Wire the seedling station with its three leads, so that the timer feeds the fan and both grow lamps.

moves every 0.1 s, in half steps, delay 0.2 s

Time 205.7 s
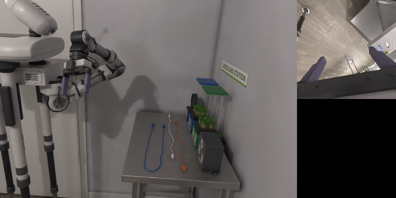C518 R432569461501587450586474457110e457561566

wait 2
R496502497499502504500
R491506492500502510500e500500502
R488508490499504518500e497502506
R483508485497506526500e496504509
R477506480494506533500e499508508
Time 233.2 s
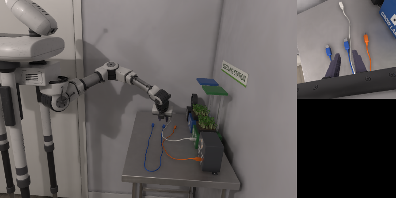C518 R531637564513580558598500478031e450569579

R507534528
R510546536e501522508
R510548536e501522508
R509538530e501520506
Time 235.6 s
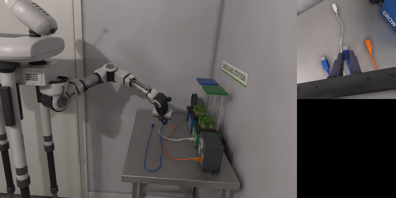C518 R534643573521580556594500465016e447573583

R516478438500538500500e497508506
R517486430500538500500e503520505
R519490428500538500500e506510499
R520492424500540500500e512504492
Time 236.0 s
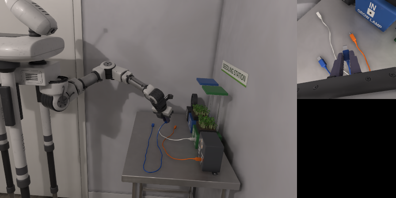C518 R536637562535580548581500441016e444570585

R520494424500540500500e512502490
R522498425498538500500e514502488
R524498425498538500500e514502488
R524500425498538500500e516508489
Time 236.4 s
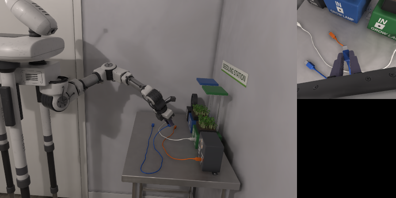C518 R541635546547580537561500421016e446571583

R524502425500540500500e519512487
R524504425500540500500e519512487
R524504425500538500500e521512484
R524504427500538500500e521514484
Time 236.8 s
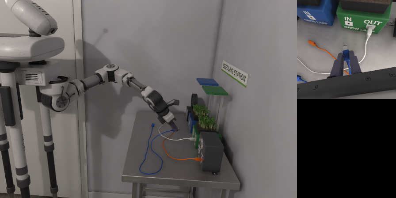C518 R546635531555581522537500407016e449573581

R524504427500538500500e522512482
R522506435498534500500e519514483
R518506444498528500500
R513504462498520500500
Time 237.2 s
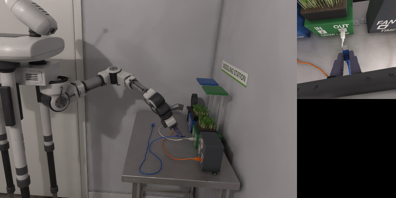C518 R551636516559581507511500401016e454575577

R507500475500514498500
R502500488
R501500496500502500500
hold
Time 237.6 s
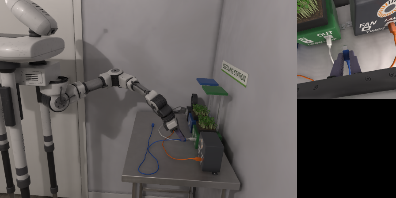C518 R553637508559580499498500400016e457578575

hold
R502502490
R506506477
R511512453e529506467
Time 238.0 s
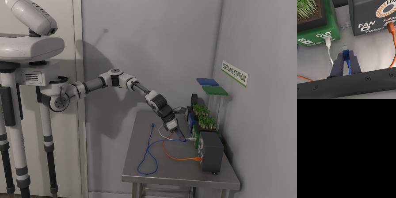C518 R553637508559581498498500400016e457578575

R516518438e537508454
R520518435e538508448
R524514446
R529508463
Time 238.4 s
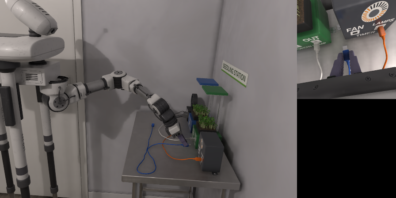C518 R556640498559581498498500400016e462579569

R532504480500502500500
R530502491
R525500497
R523500498
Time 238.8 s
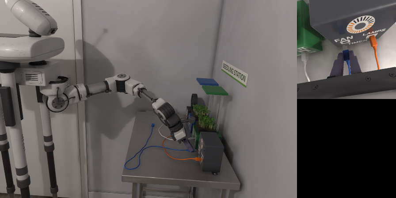C518 R562642491559581498497500400016e468582560

R522498500
R522500500
R522500500e506498487
R520500502
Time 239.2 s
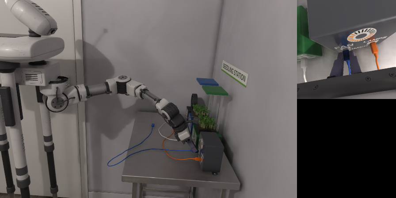C518 R566642491558581498497500400016e470584557

hold
hold
hold
hold
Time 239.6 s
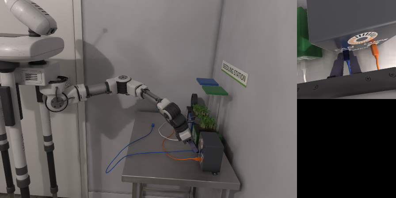C518 R567642490558582498497500400016e470583556

hold
hold
hold
hold
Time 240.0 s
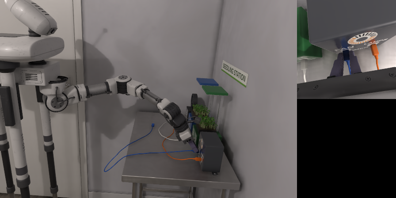C518 R567642490558582498497500400016e470583556

R506500501
R500500502
R498500502
hold
